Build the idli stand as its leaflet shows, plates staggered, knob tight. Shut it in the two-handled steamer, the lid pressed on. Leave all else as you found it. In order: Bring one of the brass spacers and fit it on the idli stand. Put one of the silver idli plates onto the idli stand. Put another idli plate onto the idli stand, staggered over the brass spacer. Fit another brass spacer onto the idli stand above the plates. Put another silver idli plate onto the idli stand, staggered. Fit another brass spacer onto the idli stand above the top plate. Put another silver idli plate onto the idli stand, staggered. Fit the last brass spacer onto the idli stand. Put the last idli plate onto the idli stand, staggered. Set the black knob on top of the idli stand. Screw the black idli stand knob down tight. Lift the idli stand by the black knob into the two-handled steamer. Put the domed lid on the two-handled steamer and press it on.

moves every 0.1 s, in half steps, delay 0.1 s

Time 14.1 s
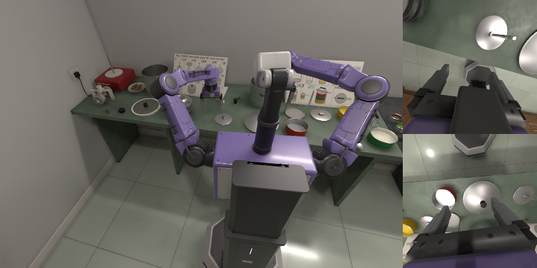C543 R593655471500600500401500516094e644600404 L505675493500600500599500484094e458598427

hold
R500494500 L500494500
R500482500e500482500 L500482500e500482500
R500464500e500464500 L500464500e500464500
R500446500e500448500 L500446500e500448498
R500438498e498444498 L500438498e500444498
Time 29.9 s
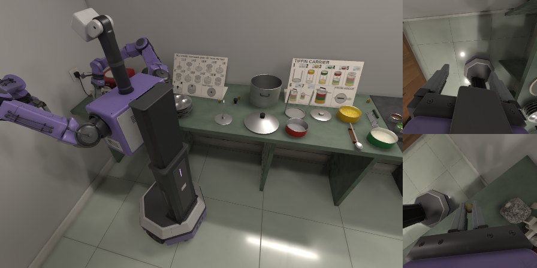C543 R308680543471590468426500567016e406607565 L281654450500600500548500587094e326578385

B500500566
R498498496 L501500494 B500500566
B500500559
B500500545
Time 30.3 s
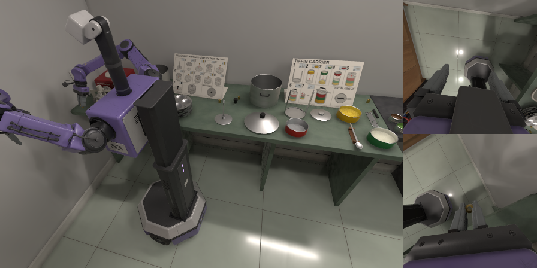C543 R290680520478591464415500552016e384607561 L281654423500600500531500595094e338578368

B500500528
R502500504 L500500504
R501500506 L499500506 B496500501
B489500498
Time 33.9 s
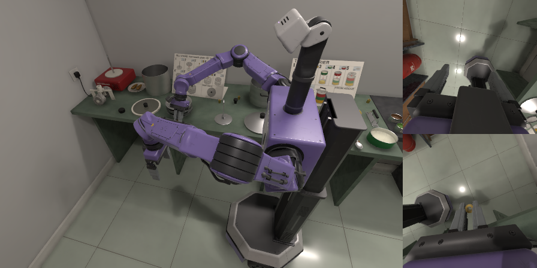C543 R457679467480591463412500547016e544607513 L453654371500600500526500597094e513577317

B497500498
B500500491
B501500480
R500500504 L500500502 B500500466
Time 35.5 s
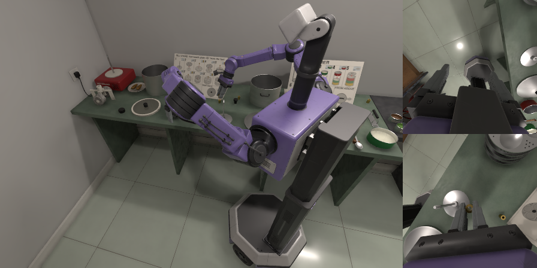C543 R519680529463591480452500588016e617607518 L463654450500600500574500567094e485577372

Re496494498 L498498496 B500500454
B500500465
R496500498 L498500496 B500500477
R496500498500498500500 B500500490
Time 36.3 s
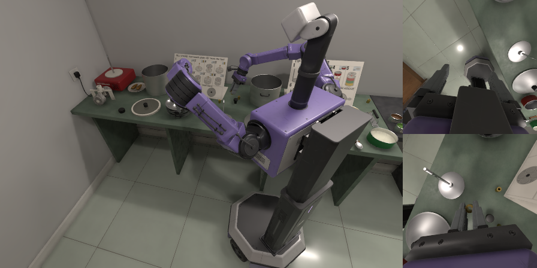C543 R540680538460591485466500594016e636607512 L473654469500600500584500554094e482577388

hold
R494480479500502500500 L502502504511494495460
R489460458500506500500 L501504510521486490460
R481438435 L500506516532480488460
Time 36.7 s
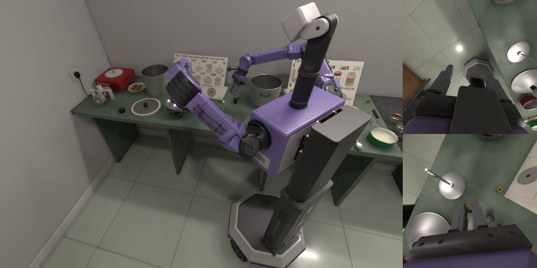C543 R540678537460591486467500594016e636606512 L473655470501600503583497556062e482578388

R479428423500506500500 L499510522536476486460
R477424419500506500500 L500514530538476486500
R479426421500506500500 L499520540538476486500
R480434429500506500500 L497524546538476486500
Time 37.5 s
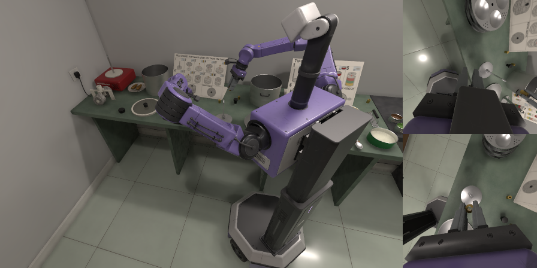C543 R534657514459591490474499596016e638593505 L472661482510588546562458567014e474585378

R500500502498500500500 L491534559538476486500
L491536559538476486500
R500500500 L491534559540476485500
L491534559540476485500
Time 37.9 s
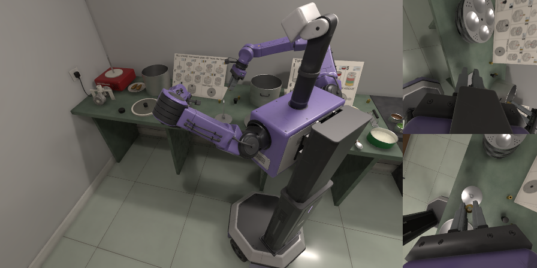C543 R534657515459591489474500596016e637593505 L470667492509575566548439563014e471590379

L489534559538476486500
L489534557538474486500
L487534557538474486500
L488532553538476486500
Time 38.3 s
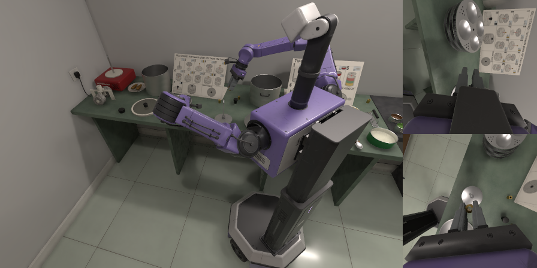C543 R534657514459591489474500596016e637593505 L468673502504558582533422553014e469594386

L488530551538476486500e493540560
L488528547538476484500e493546558
L489524545540476485500e493552556
L491522541538476486500e490560547
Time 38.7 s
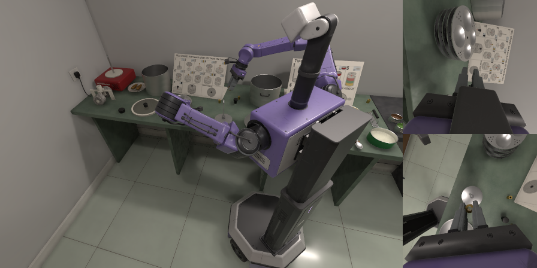C543 R534657514459591489474500596016e637593505 L466678511496538592519410538014e467600396

L490518537538474486500e493562545
L490514531538474486500
L491510523538476486500
L494506515536478486500
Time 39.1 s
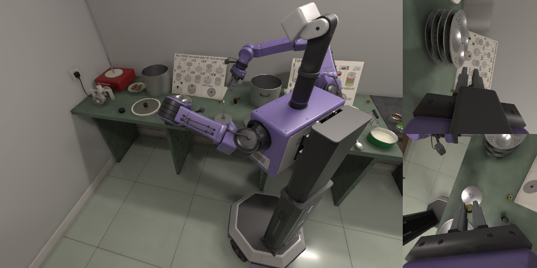C543 R534657514459591489474500596016e637593505 L464681517484518597507402519014e466610404

L495502507532480488500
L498500504521486492500
L498498500
hold
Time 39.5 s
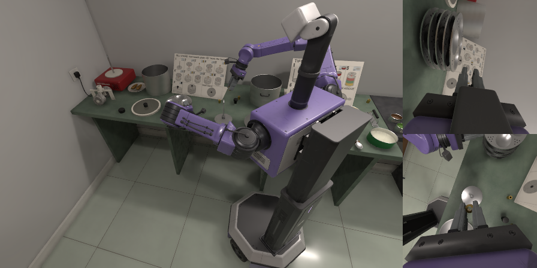C543 R534657514459591489474500596016e637593505 L463681518474503597500400503014e466618409

hold
L500500500
L500504502
L500524504
L499548506
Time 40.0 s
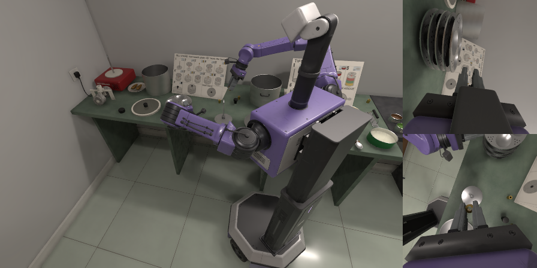C543 R534657514459591489474500596016e637593505 L463681518474502596500400502014e466619409

L499560508
L497554508
L497540510
L497526510
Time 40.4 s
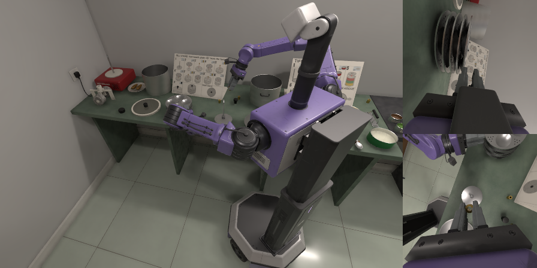C543 R534657514459591489474500596016e637593505 L463690520474502597500400502014e467625413

L498514514
L496506516
L496502520
L493500521
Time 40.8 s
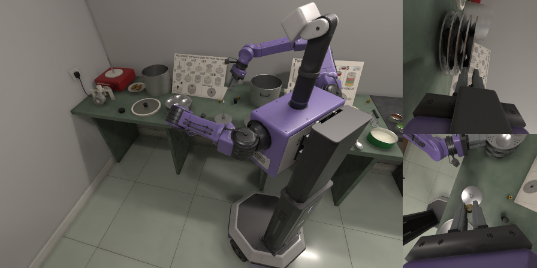C543 R534657514459591489474500596016e637593505 L462693522474502597500400502014e468628415

L493500523
L493500523
L496500518
hold
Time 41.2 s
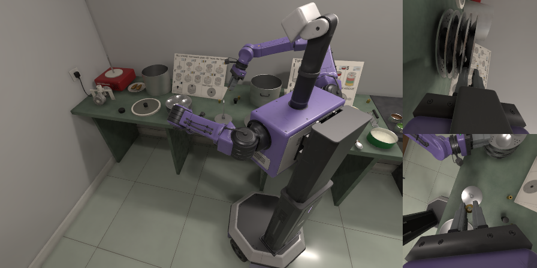C543 R534657514459591489474500596016e637593505 L461693526474502597500400502014e470629418

hold
hold
L500498500502500500486
hold
L500500500
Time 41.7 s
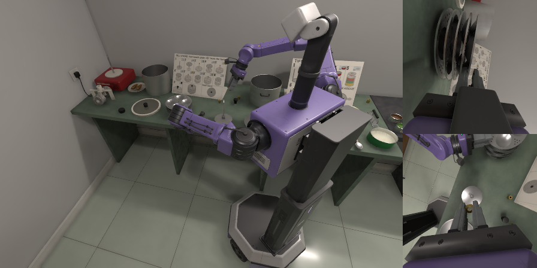C543 R534657514459591489474500596016e637593505 L461693527474502597500400502014e470629418

L500498500500500500500
hold
hold
L500490498
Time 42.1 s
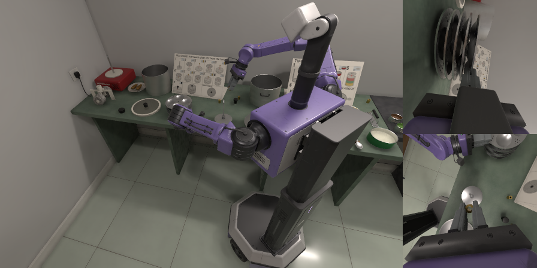C543 R534657514459591489474500596016e637593505 L461693527474502597499400502003e470629418

L500474500
L504464496502504500500
L513462491502512500500
L531466477502524500500
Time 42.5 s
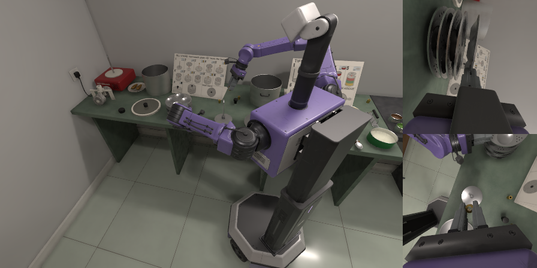C543 R534657515459591489474500596016e637593505 L461689527475502597499400502003e470627417

L556470456502534500500
L574468436502538500500
L586462423502538500500
L588450424502538500500e474460427
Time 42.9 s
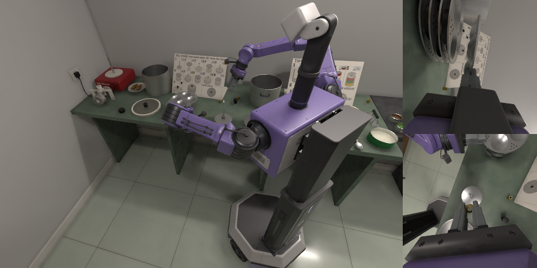C543 R534657515459591489474500596016e637593505 L470684519493502600500400502003e466621410

L589438428502540500500
L590430438502540500500
L593426445502542500500
L600434451502544500500
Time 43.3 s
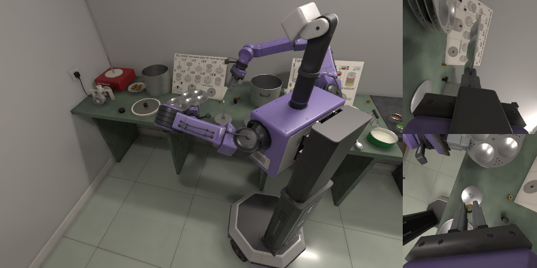C543 R534657514459591489474500596016e637593505 L484675508513501599500400501003e463613398

L610448455502546500500
L618470458502544500500
L622494458502542500500
L616512459502536498500
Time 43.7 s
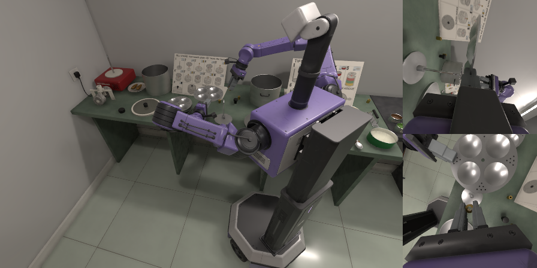C543 R534657514459591489474500596016e637593505 L504666500541501591500400501003e463606393

L601524462502532498500
L574524470502522498500
L540516483
L517506494
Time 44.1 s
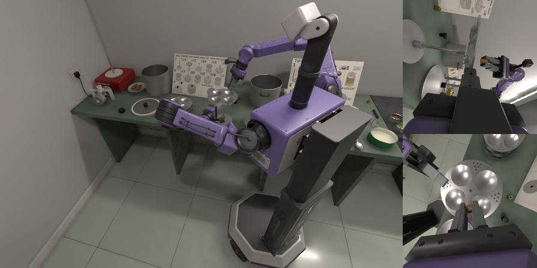C543 R534657514459591489474500596016e637592505 L520669494556500583500400500003e464607397

hold
hold
hold
L498508500
L496516498e496516502
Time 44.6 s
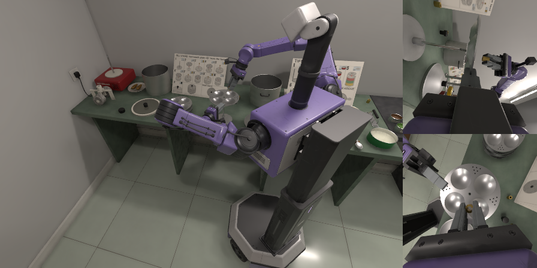C543 R534657514459591489474500596016e637592505 L521670494557500582500400500003e464608398

L496520498e496518504
L498518498e496516504
L500514500e497512506
L502514500e499512508
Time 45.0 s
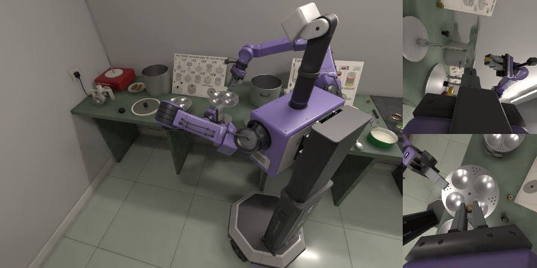C543 R534657514459591489474500596016e637593505 L521673493557500582500400500003e464610398

L500514500e499510506
L500512500e499512506
hold
hold
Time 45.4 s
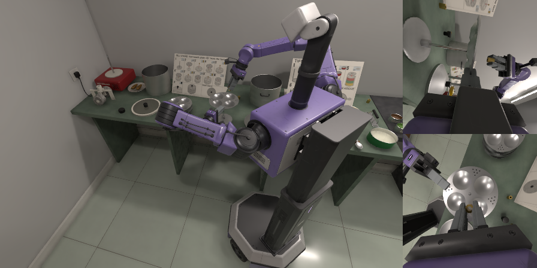C543 R534657514459591489474500596016e637593505 L521675493557500582500400500003e464612400

L500500498
hold
hold
R484516496 L500526500
R467534492 L500552500
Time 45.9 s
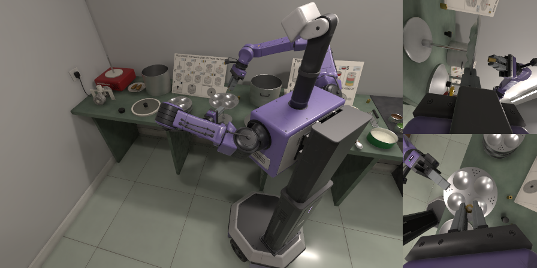C543 R534657514459591489474500596016e637592505 L521676493557500582500400500003e464612400

R453550488 L500576500
R451556490 L500586500
R462556494e457514505 L500592500
R479552493 L502586500
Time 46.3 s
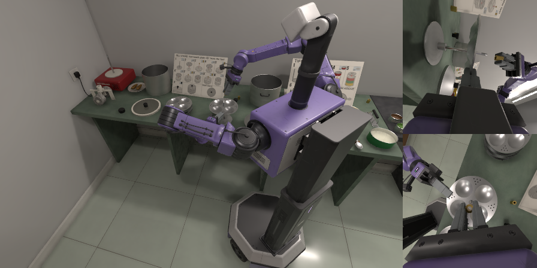C543 R526665513460591489474500596016e630595507 L521688493557499582500400500003e464620404

R492538497 L502580498e505566523
R498526498 L500574498
R500518500 L500558498
R500516500 L500540500
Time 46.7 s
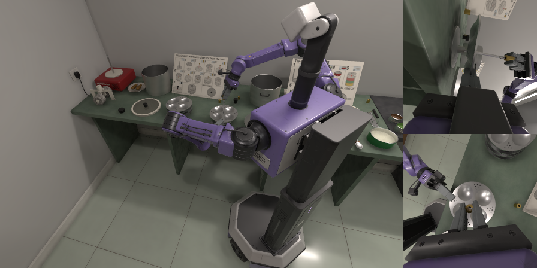C543 R524672512459591489474500596016e626597507 L521702493557500582500400500003e465631409

L500520500
L500508500500500500510
hold
hold
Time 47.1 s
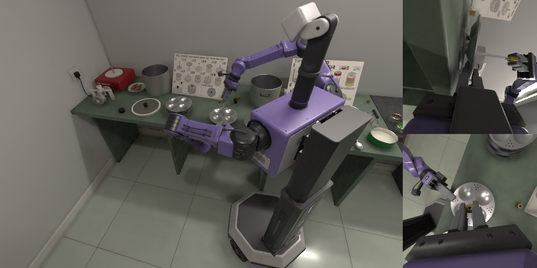C543 R524674512459591489474500596016e626598508 L521706493557500582500400500013e466635411

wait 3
L498500496
L488500482
L474496465
L463482459500494502500
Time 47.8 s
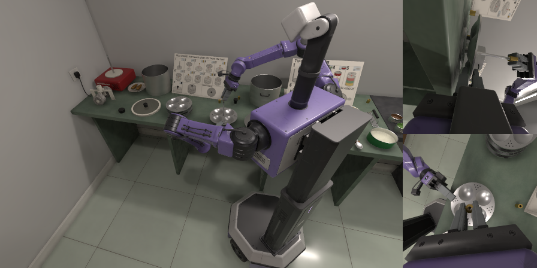C543 R524674512459591489474500596016e626598508 L520706493557500582500400500013e466635410

L452464466500484502500
L440446495498474502500
L425436525498464502500e482460446
L411436554498458502500e487466456
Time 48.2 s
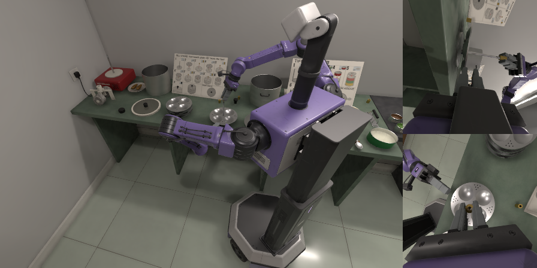C543 R524674512459591489474500596016e626598508 L513701487550501586501400500013e462630402

L403442569500456502500
L395452574500456502500
L389462571500456500500
L384468565498456500500
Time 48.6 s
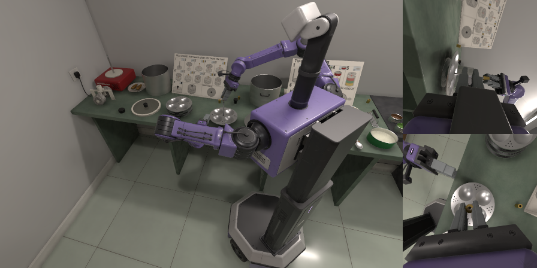C543 R524674512459591489474500596016e626597508 L497691497528502596501400501013e460624397

L378472558498456500500
L373476550500454500500
L370480543500454500500
L373484537500454500500
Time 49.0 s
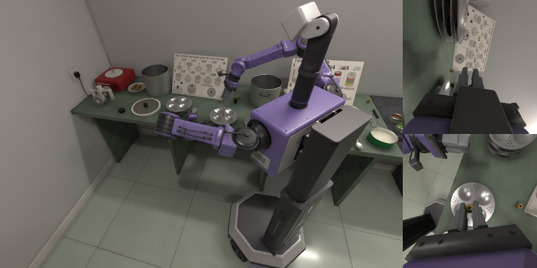C543 R524674512459591489474500596016e626597508 L479687506506503600501400503013e461622398

L379488532500456500500
L404494527502458500500
L431502520502462500500
L460504511500474500500
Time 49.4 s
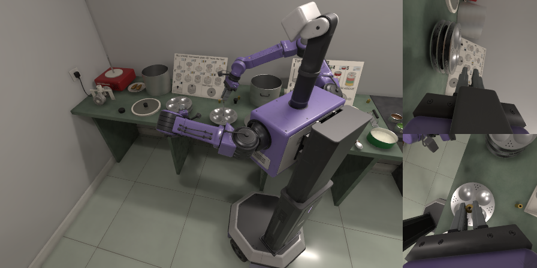C543 R524674512459591489474500596016e626597508 L456683513477502597500400502013e462622401

L483504506500486500500
hold
hold
L500500500
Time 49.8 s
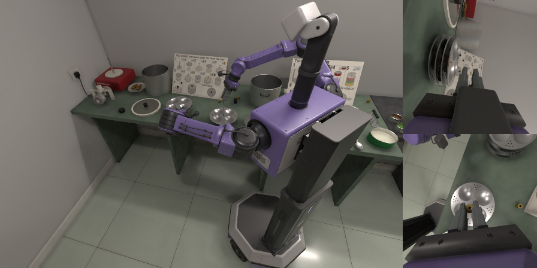C543 R524674512459591489474500596016e626597508 L451684515466502594500400502013e463623405

R502504500 L500504500
R502526500 L500526502
R502550500 L500550504
R500572500 L499562506
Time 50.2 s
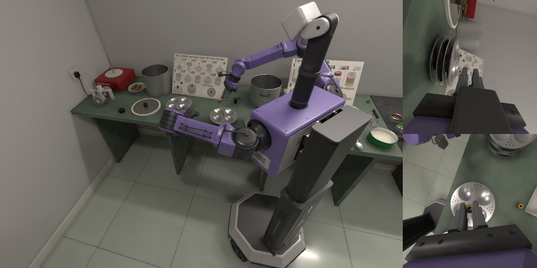C543 R525676512459591489474500596016e626598508 L451686515466502594500400502013e463624405

R500582500 L499558508
R500586500 L499544510
R502584500 L499530510
R502580500 L496516514
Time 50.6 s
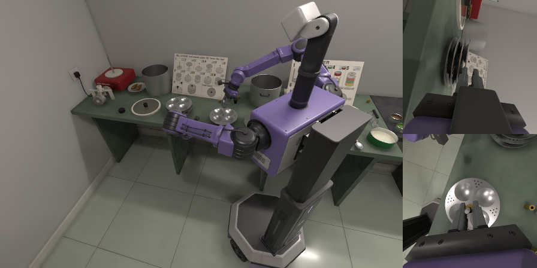C543 R524690512460591489474500596016e623603510 L450696516466501594500400501013e465630410

R502574500 L494506515
R500558500 L492502519
R500540500 L491500521
R500520500 L491500523
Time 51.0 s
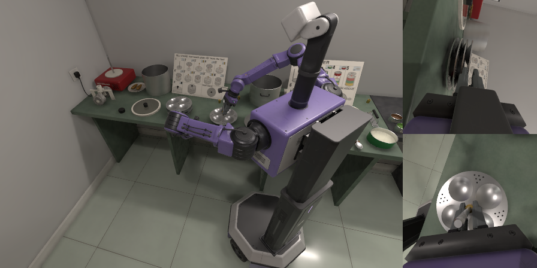C543 R524701512459591489474500596016e620610512 L449697519466501594500400501013e467632412

R500508500500500500514 L491498523
hold
L497500508
L500500502
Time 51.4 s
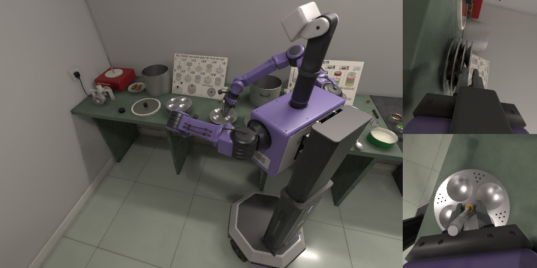C543 R524703512459591489474500596030e619611512 L448697523466502594500400502013e468634415

hold
hold
R502496500 L500500500500500500487
R512482503
R523464507502500500494
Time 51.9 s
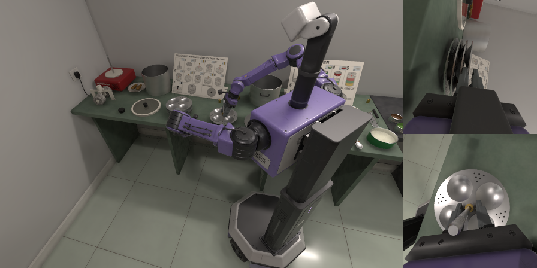C543 R525703512460591488474500596030e619611512 L448697523466502594500400502002e468634415

R539448511502502502500e547462493
R553440514502506502500 L502496500
R560438521502518502500 L502488500
R559442529504530504500 L500476500
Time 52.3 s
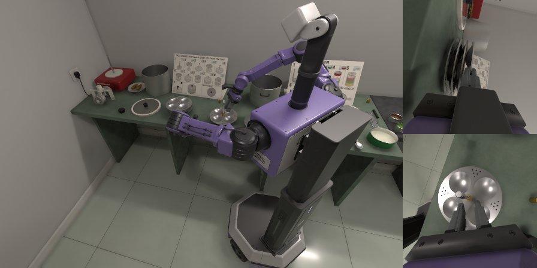C543 R531695514458590490476499597024e626606511 L448697523466502594500400502003e468634415

R554468539507540505500 L500468500
R545498550507544507500 L500468498
R527526564507544507500 L500478498
R505540579505544507500 L498488500
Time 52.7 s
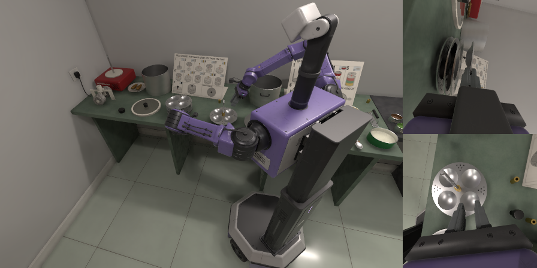C543 R540690521454589504499495600024e636598508 L448692523466502594500400502003e467631413

R477538596503544506500
R455530605501544506500e427520507
R439518612501544506500 Le496506496
R431510611499544506500
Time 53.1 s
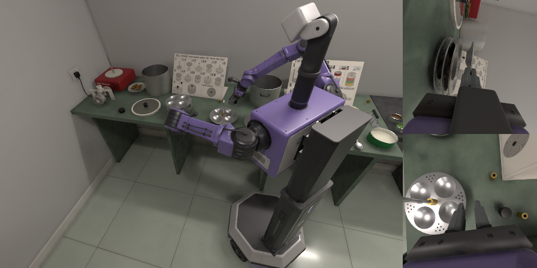C543 R536696538454587517525494597024e629599509 L448692523466502594500400502003e467630413

R432508601499544506500
R439508589499546508500 L500500500502500500500
R453512575499546508500 L502498500
R463512560497546508500
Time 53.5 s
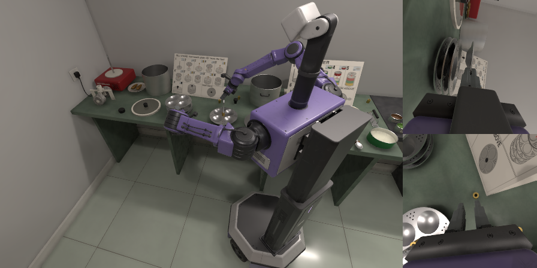C543 R525698555457586528549496587024e616606510 L448692523466502594500400502003e467631412

R475512539497542506500
R485510524497536506500
R495506511500524504500
hold
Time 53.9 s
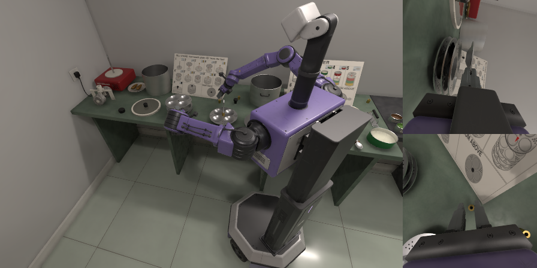C543 R521700562462585536569500573024e606610508 L448692523466502594500400502003e467631412

hold
hold
hold
R500518500
R500538500
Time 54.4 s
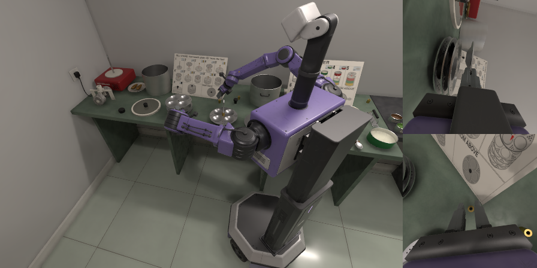C543 R521700562462585538571500571024e605610507 L448692523466502594500400502003e467631412

R500552500
R500550500 L500500500
R500542500
R500530500
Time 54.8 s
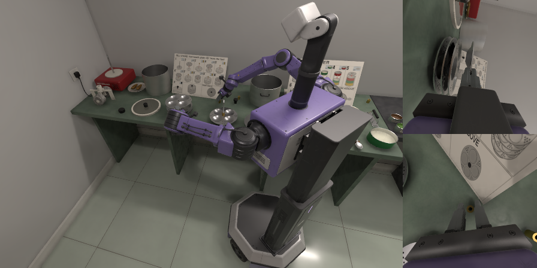C543 R521707562462585537571500571024e603614507 L448692523466502594500400502003e467631412

R500516500
hold
hold
hold
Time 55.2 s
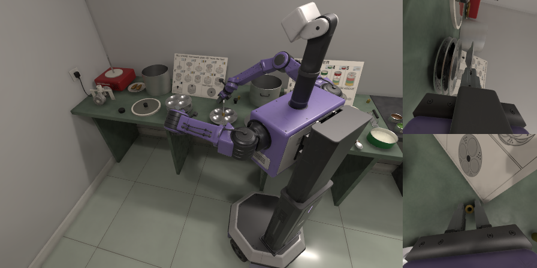C543 R521711562462585538571500571024e602617508 L448692523466502594500400502003e467631412

R500500500500500500476
hold
hold
hold
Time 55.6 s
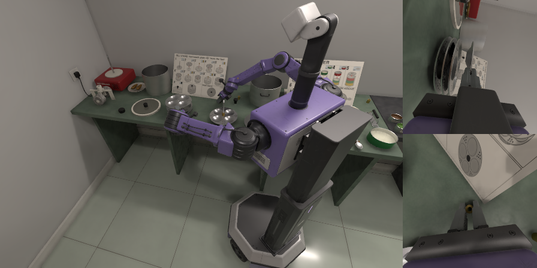C543 R521711562462585538571500571017e602617508 L448692523466502594500400502003e467631412

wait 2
R500494498
R501468490500498498500e499468492
R502436480502498496500e504440484
R503408456
R504398434503500494500
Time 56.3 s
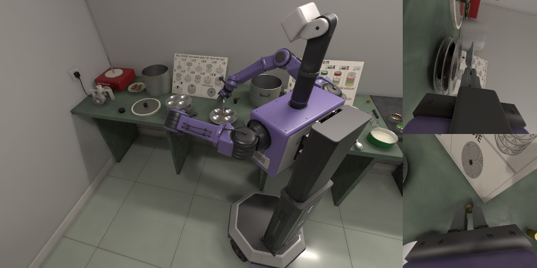C543 R521705560463585538570499571017e602613506 L448692523466502594500400502003e467631412

R504398416
R503402406502500496500
R504408400
R504410396
